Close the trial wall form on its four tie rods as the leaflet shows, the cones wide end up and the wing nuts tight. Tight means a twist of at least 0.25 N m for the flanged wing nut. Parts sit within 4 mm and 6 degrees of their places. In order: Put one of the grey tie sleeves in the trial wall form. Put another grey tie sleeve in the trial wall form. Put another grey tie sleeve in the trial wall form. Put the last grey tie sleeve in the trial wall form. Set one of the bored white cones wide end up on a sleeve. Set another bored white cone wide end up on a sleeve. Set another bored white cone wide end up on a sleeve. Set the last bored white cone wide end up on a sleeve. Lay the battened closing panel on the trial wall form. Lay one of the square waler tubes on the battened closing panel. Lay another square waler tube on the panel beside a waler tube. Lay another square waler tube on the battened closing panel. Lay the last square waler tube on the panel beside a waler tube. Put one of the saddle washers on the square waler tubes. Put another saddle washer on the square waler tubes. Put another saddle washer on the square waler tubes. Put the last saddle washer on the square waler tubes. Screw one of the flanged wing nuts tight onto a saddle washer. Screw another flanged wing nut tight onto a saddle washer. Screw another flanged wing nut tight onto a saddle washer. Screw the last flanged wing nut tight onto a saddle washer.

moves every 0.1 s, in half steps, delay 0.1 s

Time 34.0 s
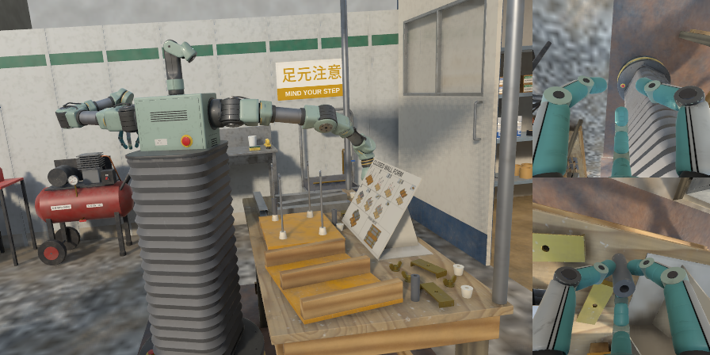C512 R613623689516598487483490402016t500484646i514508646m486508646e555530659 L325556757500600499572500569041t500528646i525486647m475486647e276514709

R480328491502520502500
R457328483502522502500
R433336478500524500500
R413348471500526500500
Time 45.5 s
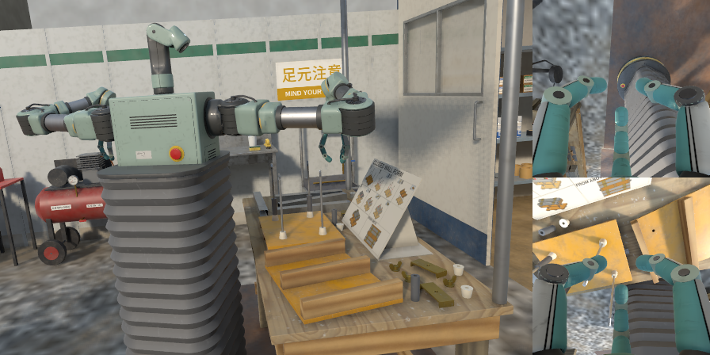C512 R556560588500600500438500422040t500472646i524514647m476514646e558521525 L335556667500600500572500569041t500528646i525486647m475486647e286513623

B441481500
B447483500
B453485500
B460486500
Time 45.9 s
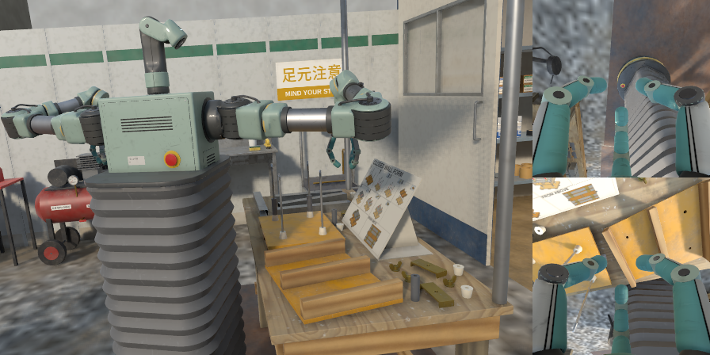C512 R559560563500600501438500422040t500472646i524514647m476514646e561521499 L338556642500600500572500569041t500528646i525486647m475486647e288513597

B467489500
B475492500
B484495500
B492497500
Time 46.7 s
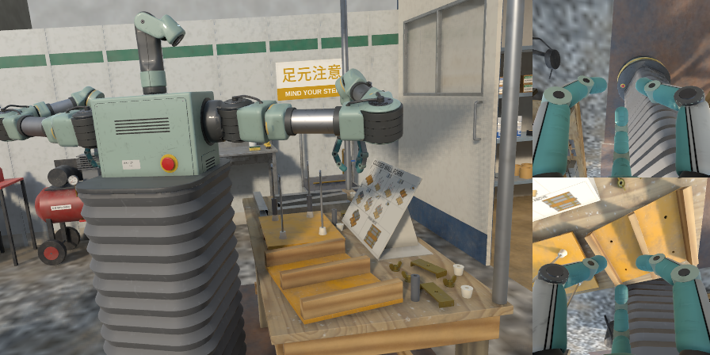C512 R561560550500600500438500422040t500472646i524514647m476514646e563521482 L339556628500600499572500569041t500528646i525486647m475486647e290513580

hold
hold
hold
hold
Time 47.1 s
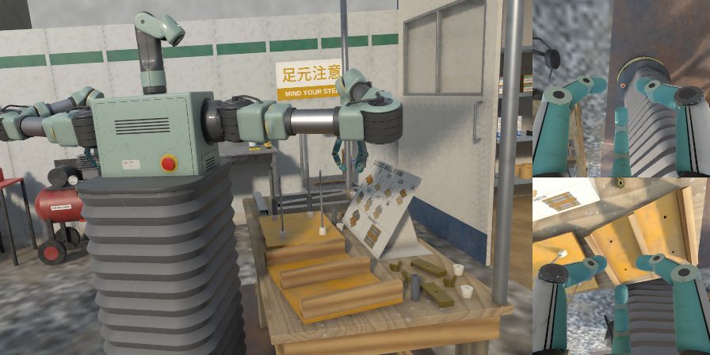C512 R561560549500600500438500422040t500472646i524514647m476514646e563521482 L339556628500600500572500569041t500528646i525486647m475486647e290513580

hold
hold
hold
hold
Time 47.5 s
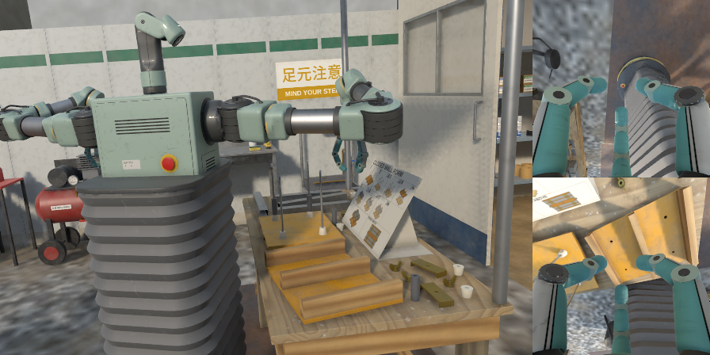C512 R561560550500600500438500422040t500472646i524514647m476514646e563521482 L339556628500600499572500569041t500528646i525486647m475486647e290513580

E504500
E522500
E552500
E587500
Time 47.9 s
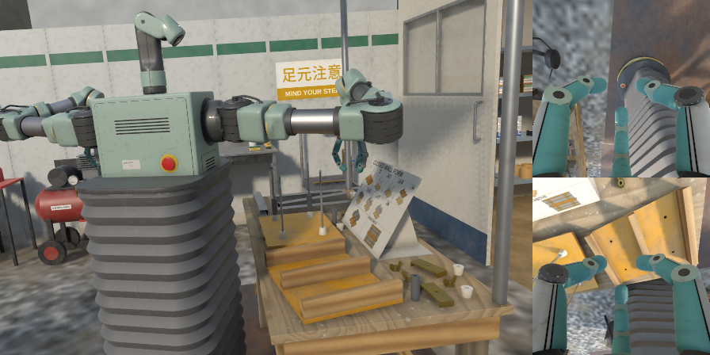C512 R561560549500600500438500422040t500472646i524514647m476514646e563521482 L339556628500600500572500569041t500528646i525486647m475486647e290513580

E617500
E635500
E637500
E623500
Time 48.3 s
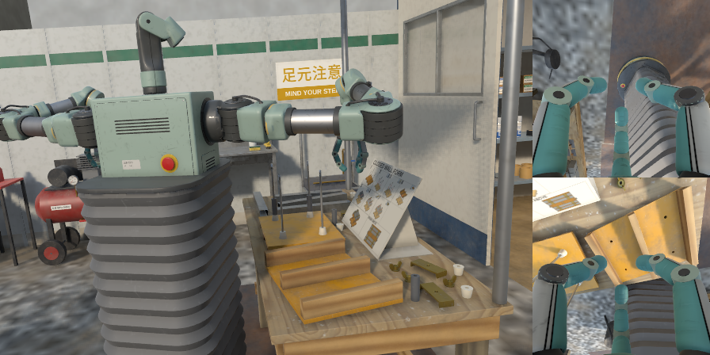C512 R561560550500600500438500422040t500472646i524514647m476514646e563521482 L339556628500600499572500569041t500528646i525486647m475486647e290513580

E594500
E558500
hold
hold
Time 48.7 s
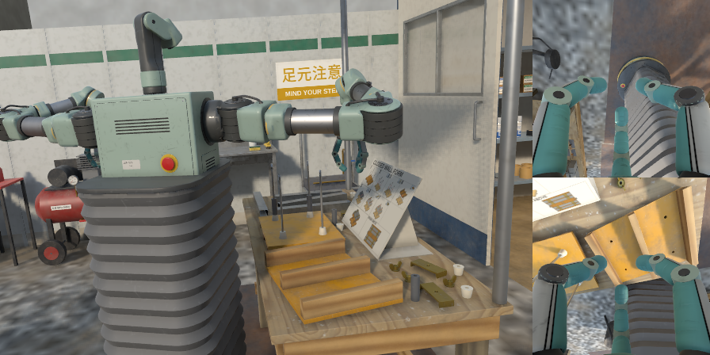C512 R561560550500600500438500422040t500472646i524514647m476514646e563521482 L339556628500600499572500569041t500528646i525486647m475486647e290513580

hold
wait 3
R505508488500498500500
R514522473500494500500
R528548449500482500500
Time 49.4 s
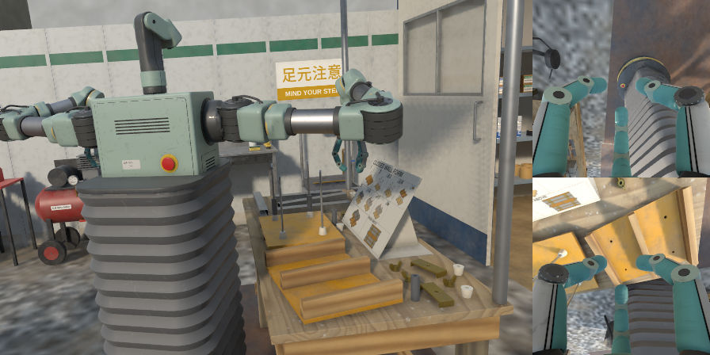C512 R561560549500600500438500422040t500472646i524514647m476514646e563521482 L339556628500600499572500569041t500528646i525486647m475486647e290513580

R538568430500468500500
R543578420500458500500e453518422
R541578424500452500500
R539574428500448500500
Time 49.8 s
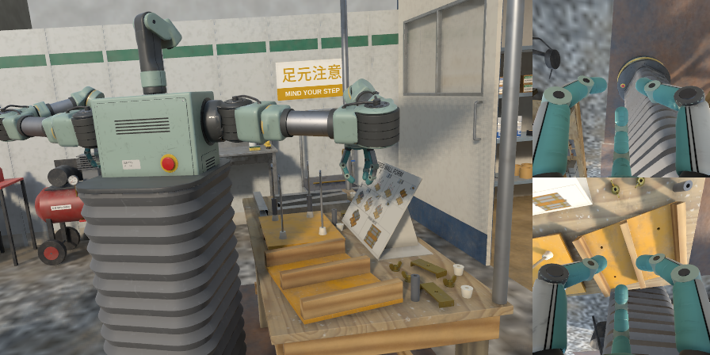C512 R566569541500600500449500414040t500472646i524514647m476514646e558523472 L339556628500600499572500569041t500528646i525486647m475486647e290513580

R536572434500446500500
R534570438502446499500
R531564440502448499500e468508462
R529560445502450499500e472506466
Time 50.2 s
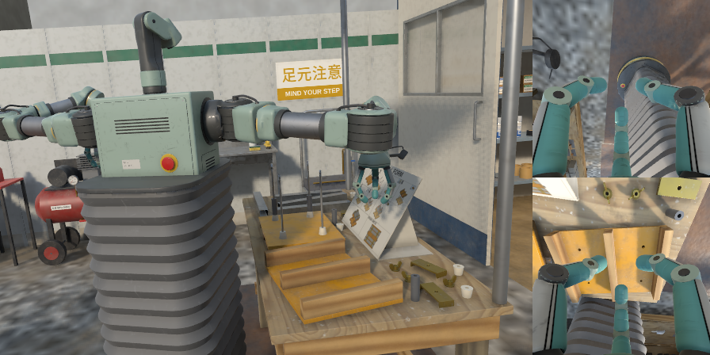C512 R572581530499600500475500403040t500472646i524514647m476514646e552524463 L339556628500600499572500569041t500528646i525486647m475486647e290513580

R528558446499452498500e477504472
R529560445499450498500e481506480
R531562443499448498500
R531560446500448500500
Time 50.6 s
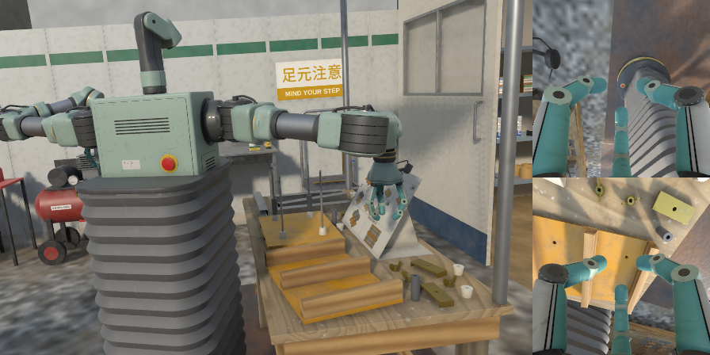C512 R577591522500600500501500400040t500472646i524514647m476514646e548525459 L339556628500600499572500569041t500528646i525486647m475486647e290513580

R531560446500450500500
R531564443500450500500
R534570438502448499500e488512489
R538582430502446499500e488524492
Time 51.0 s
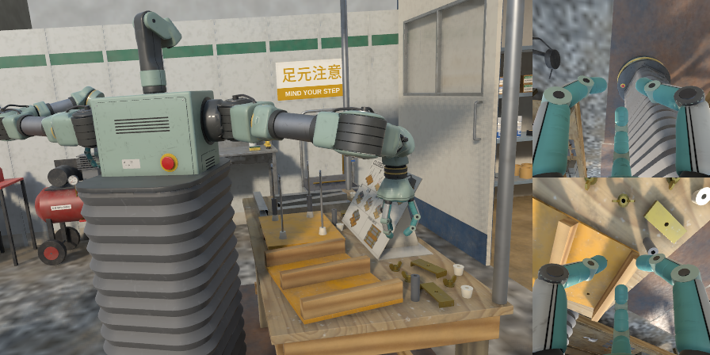C512 R582600514499600500529500404040t500472646i524514647m476514646e545525456 L339556628500600499572500569041t500528646i525486647m475486647e290513580

R541590424502448499500
R536582434499458498500
R528566449499470498500
R516538469
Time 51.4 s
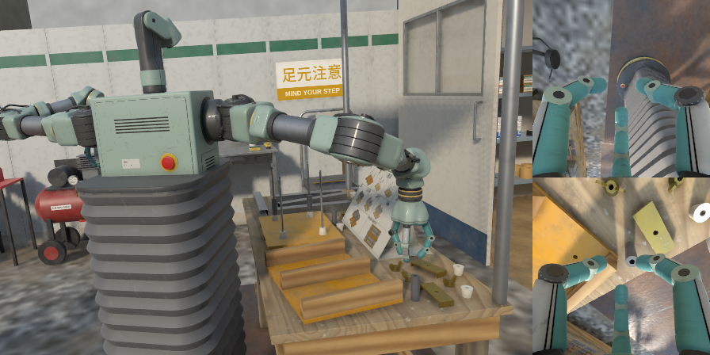C512 R588614503499600500553501415040t500472646i524514647m476514646e544529455 L339556628500600500572500569041t500528646i525486647m475486647e290512580

R507518484
hold
hold
hold
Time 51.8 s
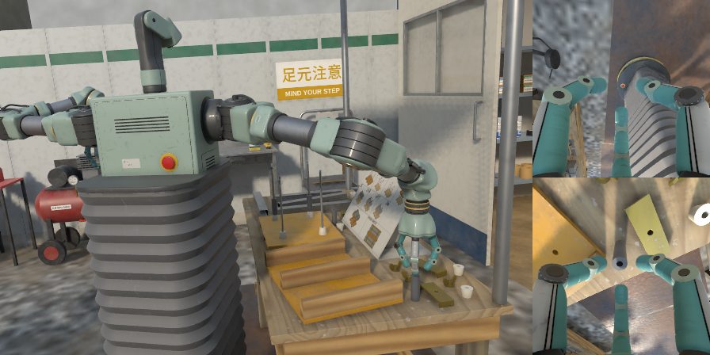C512 R590619500500600500559500419040t500472646i524514647m476514646e544530456 L339556628500600499572500569041t500528646i525486647m475486647e290512580

R497510500
R496526501
R496546501e501532507
R497558500
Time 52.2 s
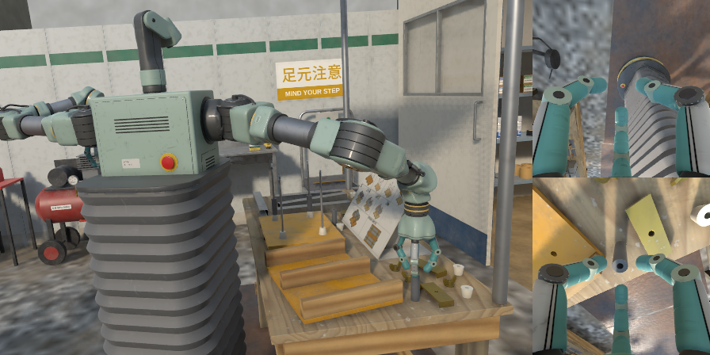C512 R589621500500600500559500419040t500472646i524514647m476514646e544531456 L339556628500600500572500569041t500528646i525486647m475486647e290512580

R499560498502498499500
R499552498t500504500i496497499m503498500
R499534498i495497499
Rt500504500i495497500m504498500
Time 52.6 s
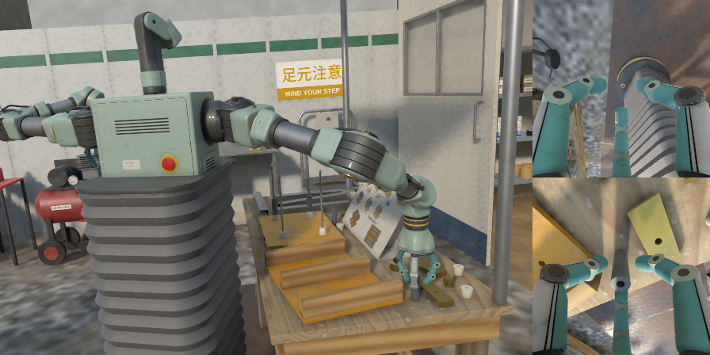C512 R589630500500600500560500420037t500474646i523513647m477513646e544537458 L339556628500600500572500569041t500528646i525486647m475486647e290513580

R499504498t500504500i496498500m504498500
Rt500504500i496498500m504498500
Rt500504500i496497500m504498500
Rt500504500i496498500m504498500
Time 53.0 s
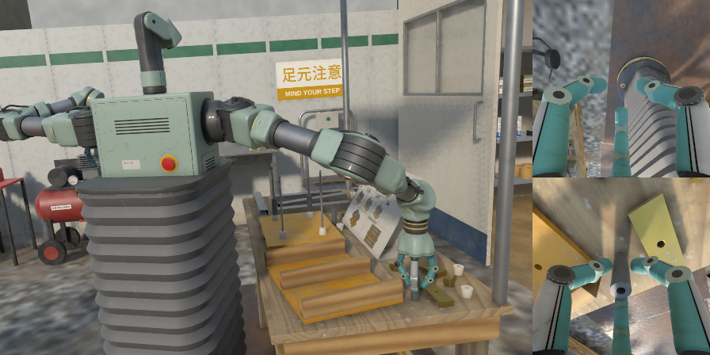C512 R589632500500600500560500420026t500479646i518510646m481511646e545538458 L339556628500600500572500569041t500528646i525486647m475486647e290513580

Rt500504500i496498500m504498500
Rt500504500i496498500m504498500
Rt500502500i498499500m504497500
Rt500503499i496497498m504497498
Rt500506497i491495495m508495495
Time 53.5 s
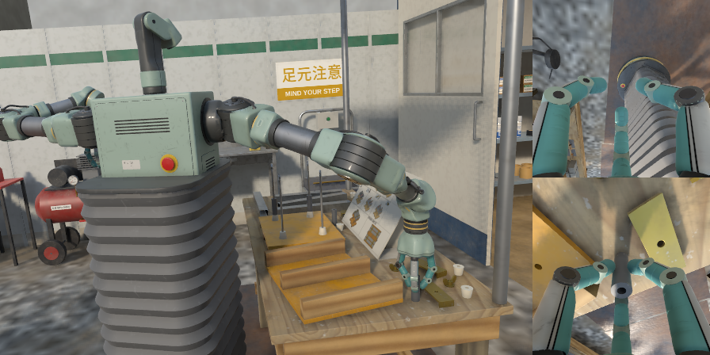C512 R589632500500600500560500420018t500483647i515509647m485509647e545538458 L339556628500600499572500569041t500528646i525486647m475486647e290513580

Rt500510495i487493493m512493493
hold
Rm511494494
Rt500508496
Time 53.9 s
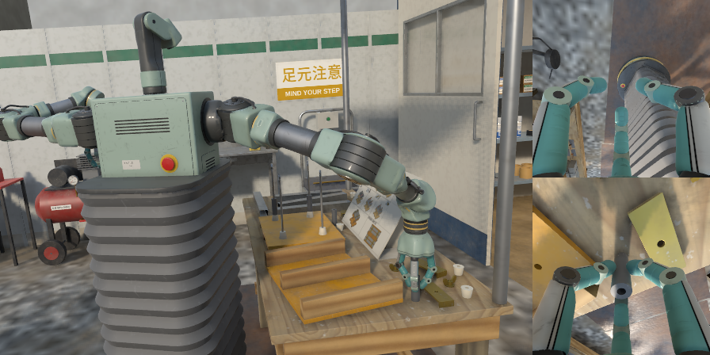C512 R589632500500600500560500420016t500484646i513508646m486508646e545538458 L339556628500600499572500569041t500528646i525486647m475486647e290513580

hold
hold
R504482505
R509464514
R511428535e516466507
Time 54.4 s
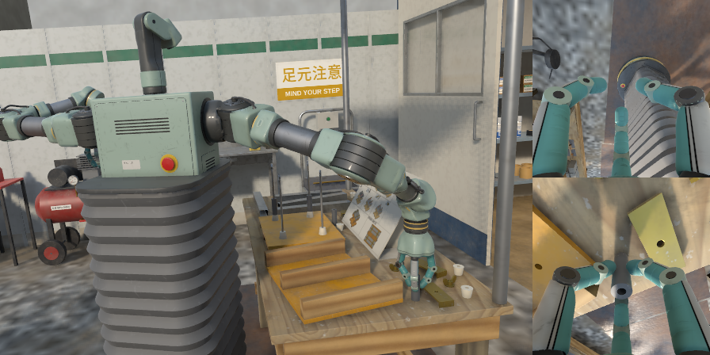C512 R590631500500600500560500420016t500484646i513508646m486509646e545538458 L339556628500600499572500569041t500528646i525486647m475486647e290513580

R509398558e524452514
R495378588e528446518
R477372607e533446527
R456378622e536458537
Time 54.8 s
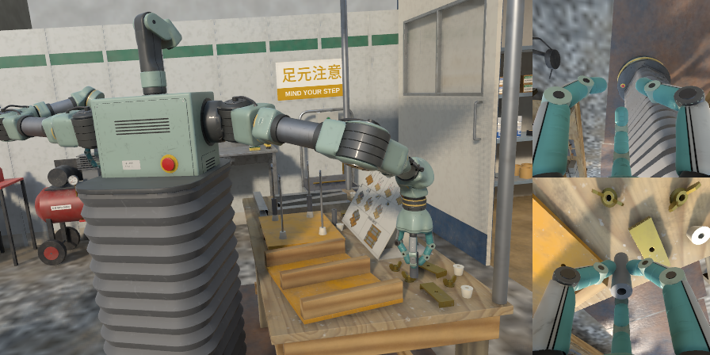C512 R591616509500600500560500420016t500484646i513508646m486509646e547531460 L339556628500600500572500569041t500528646i525486647m475486647e291513580

R441384629
R429394631
R421400633
R414408634e551486577
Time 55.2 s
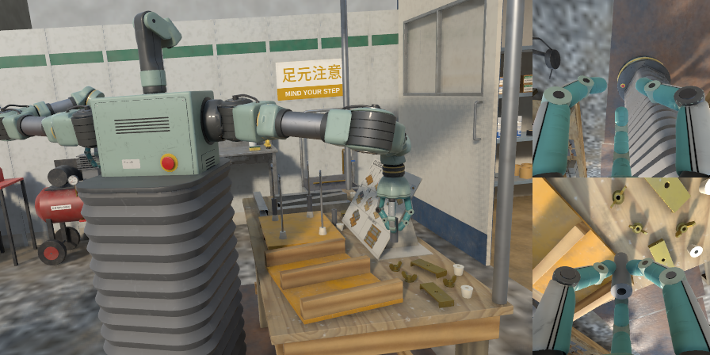C512 R582599529501600500560500420016t500484646i513508646m486509646e553525466 L339556628500600499572500569041t500528646i525486647m475486647e290513580

R409412635
R406418635
R401420634
R397424632
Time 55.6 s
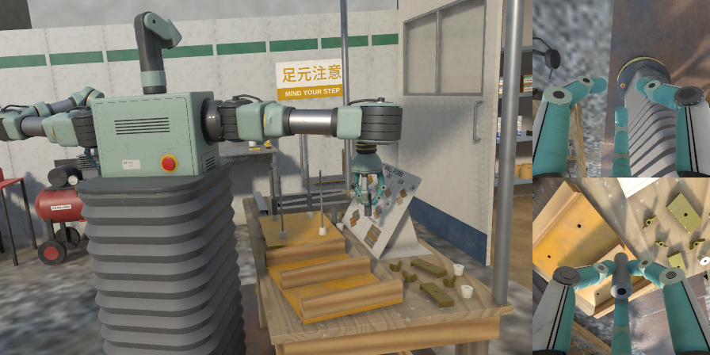C512 R568586551501600500560500420016t500484646i513508646m486509646e561522478 L339556628500600499572500569041t500528646i525486647m475486647e290513580

R394426632
R393432628501500502500
R396436620
R408446602
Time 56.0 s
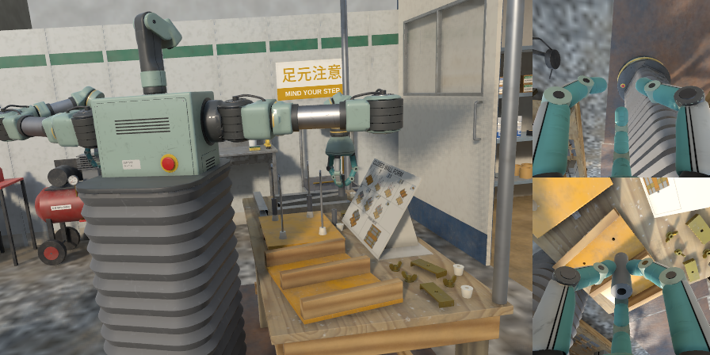C512 R552575572501600500560500420016t500484646i513508646m486509646e569518500 L339556628500600499572500569041t500528646i525486647m475486647e290513580

R418454586
R415456586e498470629
R403454593e490460641
R387450604
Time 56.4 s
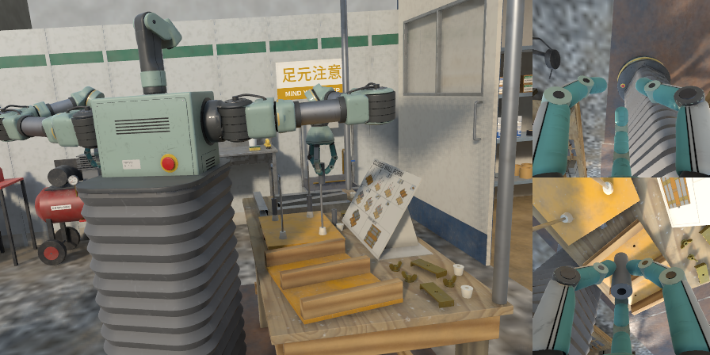C512 R539568586500600500560500420016t500484646i513508646m486509646e571515521 L339556628500600500572500569041t500528646i525486647m475486647e290513580

R373450607
R366454598
R365462581i488495494m511493494
R383474553
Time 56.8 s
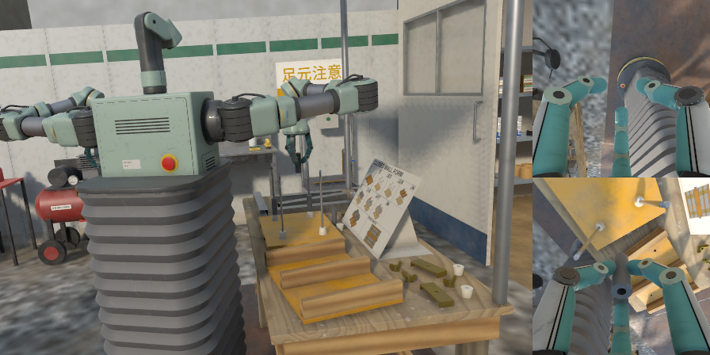C512 R520560603501600500560500420016t500484646i513508646m486509646e566508547 L339556628500600499572500569041t500528646i525486647m475486647e290513580

R411484527
R447490508
hold
hold
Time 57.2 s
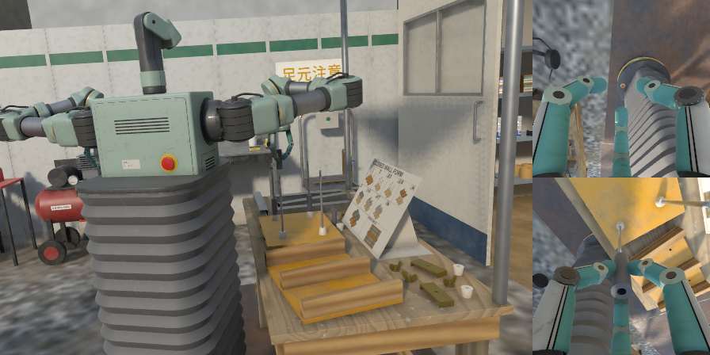C512 R506558608501600500560500420016t500484646i513508646m486508646e560505562 L339556628500600499572500569041t500528646i525486647m475486647e290513580

hold
hold
hold
R500510497
R500522497500502500500
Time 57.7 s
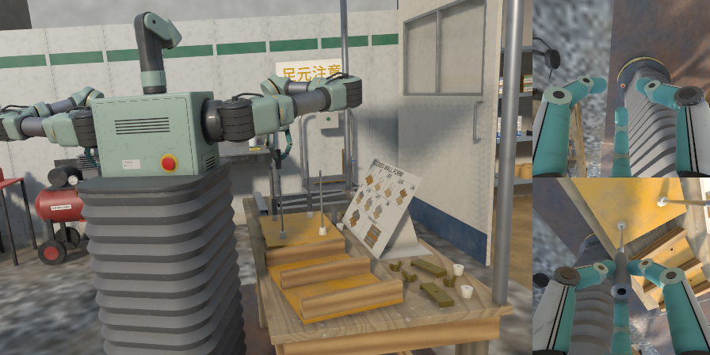C512 R505558608500600500560500420016t500484646i513508646m486508646e559505563 L339556628500600499572500569041t500528646i525486647m475486647e290513580

R499528496
R500528497
R502522496
R500516497
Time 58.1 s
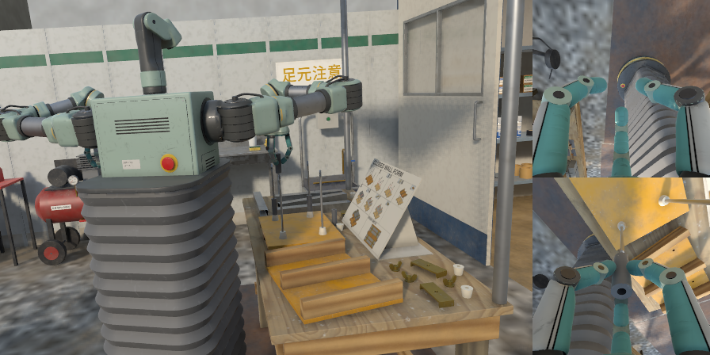C512 R505562608500600500559500419016t500484646i513508646m486508646e559507563 L339556628500600499572500569041t500528646i525486647m475486647e290513580

R500510497
hold
hold
hold
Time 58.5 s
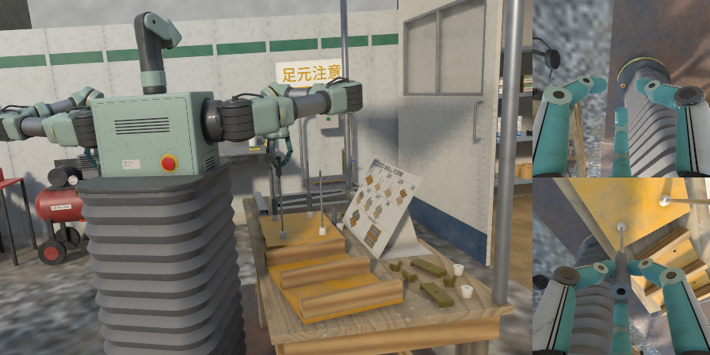C512 R505564608500600500559500419016t500484646i513508646m486508646e559509563 L339556628500600499572500569041t500528646i525486647m475486647e290513580

hold
R500512497
R500530497
R500550497497500500500
R500564497495500497500
R498570501483500488500
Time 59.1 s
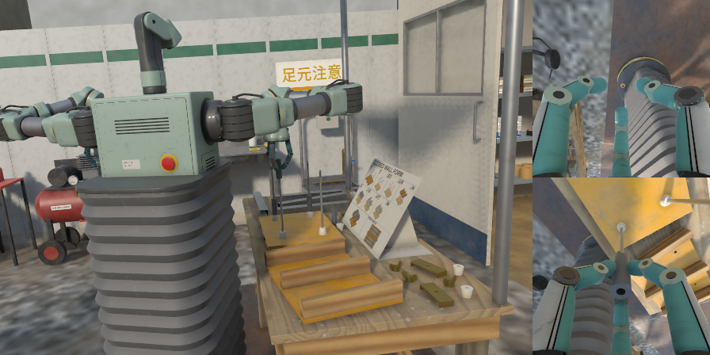C512 R505568608500600500559500419016t500484646i513508646m486508646e559511563 L339556628500600499572500569041t500528646i525486647m475486647e290513580

R497572503468500477500
R495572507458500468500
R494570508450500461500
R492570509448500460500
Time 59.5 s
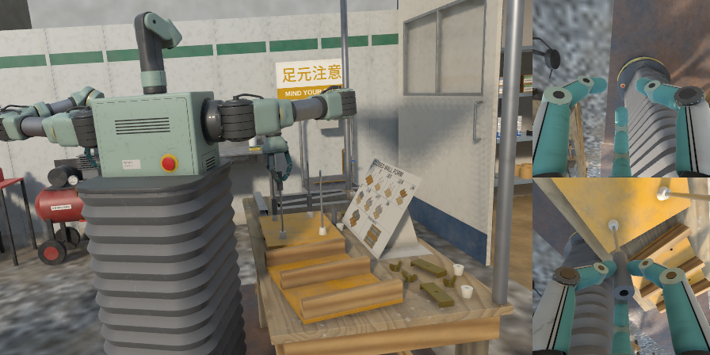C512 R505579608509599487559484421016t500485645i513508646m485509646e554514572 L339556628500600500572500569041t500528646i525486647m475486647e290513580

R492572506450500461500t500505498i488492493m513492493
R495582504462500469500
R497596503473500480500
R499608498
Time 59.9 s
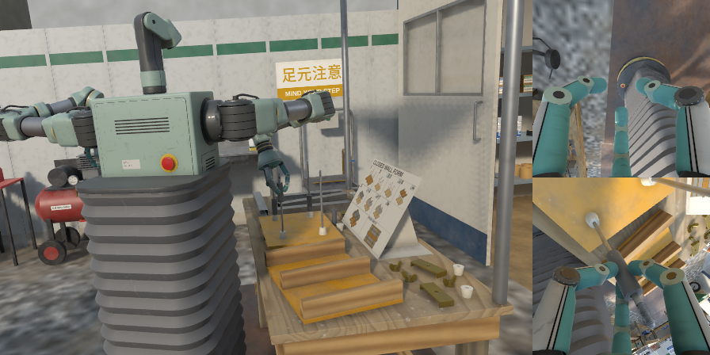C512 R505590609528588461552452429016t500487644i514510647m485511647e540516589 L339556628500600499572500569041t500528646i525486647m475486647e290513580

R499616498t500502500i486492492
R500608497
R500592497
R500570497i486493492m514491491
